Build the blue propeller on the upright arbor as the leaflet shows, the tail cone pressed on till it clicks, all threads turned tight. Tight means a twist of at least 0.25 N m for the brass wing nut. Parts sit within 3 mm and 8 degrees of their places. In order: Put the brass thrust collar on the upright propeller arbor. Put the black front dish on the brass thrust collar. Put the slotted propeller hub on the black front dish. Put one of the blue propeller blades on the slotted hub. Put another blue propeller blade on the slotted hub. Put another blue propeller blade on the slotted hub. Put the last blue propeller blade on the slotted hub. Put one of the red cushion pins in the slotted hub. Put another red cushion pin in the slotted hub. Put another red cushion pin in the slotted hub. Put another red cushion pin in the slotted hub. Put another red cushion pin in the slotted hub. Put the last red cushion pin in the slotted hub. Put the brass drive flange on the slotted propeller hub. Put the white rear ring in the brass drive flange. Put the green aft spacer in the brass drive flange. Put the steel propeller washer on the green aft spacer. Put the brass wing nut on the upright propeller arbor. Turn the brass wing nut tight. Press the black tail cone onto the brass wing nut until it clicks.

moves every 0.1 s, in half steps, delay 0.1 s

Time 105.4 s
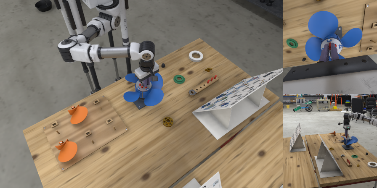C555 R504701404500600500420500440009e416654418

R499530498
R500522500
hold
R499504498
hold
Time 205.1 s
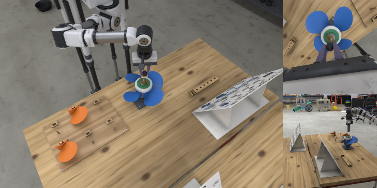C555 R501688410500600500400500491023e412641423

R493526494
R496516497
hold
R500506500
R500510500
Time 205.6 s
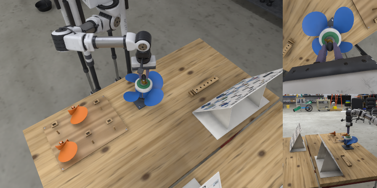C555 R500692409500600500400500491023e411642422

R500512500
R500510500
R500506500
hold
hold
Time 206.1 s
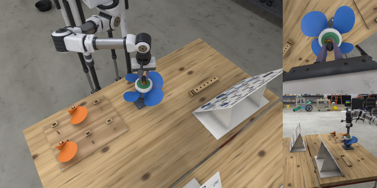C555 R500694409500600500400500491023e411643422

R499504498
R499508498
R500512500
R500516500
R500520500
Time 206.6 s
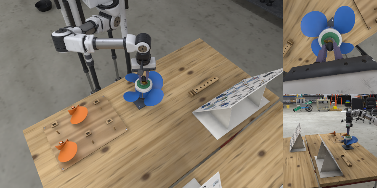C555 R500694409500600500400500491023e411644422

R500524500
hold
hold
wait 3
R499510498
R499504498
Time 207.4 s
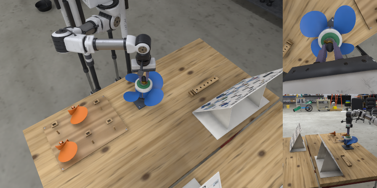C555 R500696409500600500400500491023e411644422

R499500498
R500496500
R500494500
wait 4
R499494498500500500517
hold
hold
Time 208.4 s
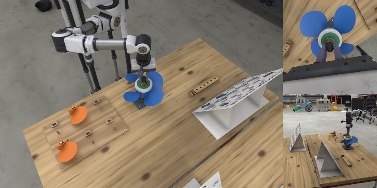C555 R500696409500600500400500490023e411644422

hold
hold
hold
R501494502
R501480502
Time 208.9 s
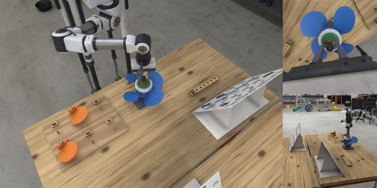C555 R500694409500600500400500491040e411643422

R500456500
R499428498
R500410500
R501406502
R500420500
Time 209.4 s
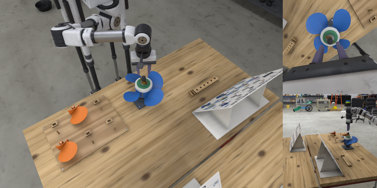C555 R500678409500600500400500491040e413634425

R500444500
R500468500
hold
R500498500
hold
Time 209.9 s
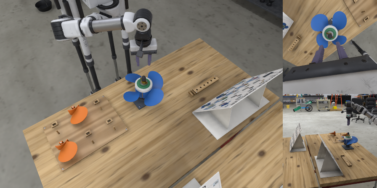C555 R500667409500600500400500491040e414631426

hold
hold
hold
hold
hold
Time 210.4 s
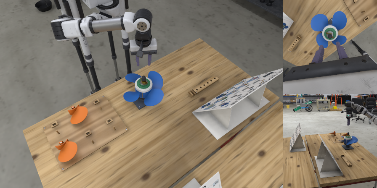C555 R500667409500600500400500491040e414631426

hold
hold
hold
hold
hold
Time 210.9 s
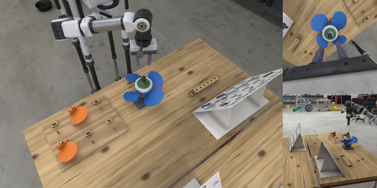C555 R500667409500600500400500491040e414631426

done
